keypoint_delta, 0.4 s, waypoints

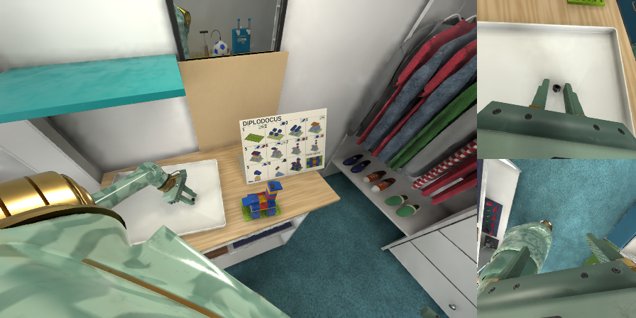R 387 650 -75, 0 100 0, 86 0 -51, 110. L -201 625 345, 55 83 -2, -5 1 -100, 29. Base. Head 31 47. Camera 645, 0 73 68, 100 0 0

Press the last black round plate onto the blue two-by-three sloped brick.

R500499500 L500500500499500501499500501 B500500500 E499500
